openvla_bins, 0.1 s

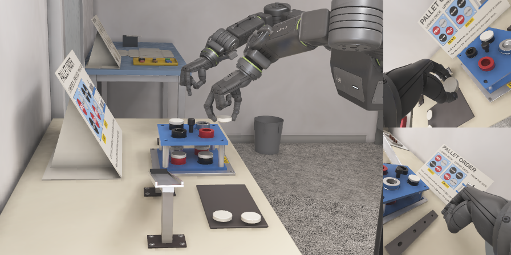R -4 -106 1619, -16 99 1, -88 -14 -46, 0, tips 17 37 67, 15 41 104, 5 37 62, -8 34 55, -19 33 51. L 76 -27 1286, -3 97 26, 99 0 12, 34, tips 13 -15 105, 20 -62 105, 5 -62 105, -8 -35 48, -18 -34 44. Camera 476, 3 -96 -26

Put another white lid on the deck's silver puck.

128 128 128 128 128 128 0 128 128 128 128 128 128 128 128 128 128 128 128 128 128 128 123 123 146 128 128 128 61 128 128 128 128 128 128 128 128 128 128 128 128 128 128 128
